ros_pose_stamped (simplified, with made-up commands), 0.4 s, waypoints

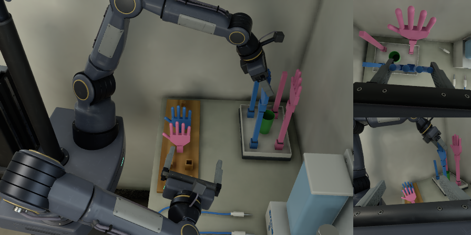R 448 -98 367, -2 100 -7, 98 0 -21, 110. L 618 259 334, 50 7 -86, 14 -99 0, 73. Base. Camera 518 -654 1112, -14 67 -73, 98 20 -1
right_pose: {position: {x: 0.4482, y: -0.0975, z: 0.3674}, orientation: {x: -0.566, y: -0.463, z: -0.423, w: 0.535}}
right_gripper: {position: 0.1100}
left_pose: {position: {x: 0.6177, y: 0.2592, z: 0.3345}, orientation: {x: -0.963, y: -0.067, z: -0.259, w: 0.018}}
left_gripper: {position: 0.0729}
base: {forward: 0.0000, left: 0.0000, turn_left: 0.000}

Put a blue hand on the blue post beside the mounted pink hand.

right_pose: {position: {x: 0.4481, y: -0.0976, z: 0.3674}, orientation: {x: -0.566, y: -0.464, z: -0.423, w: 0.535}}
left_pose: {position: {x: 0.6177, y: 0.2578, z: 0.3307}, orientation: {x: -0.963, y: -0.067, z: -0.259, w: 0.018}}
left_gripper: {position: 0.0668}
base: {forward: 0.0000, left: -0.0001, turn_left: 0.000}
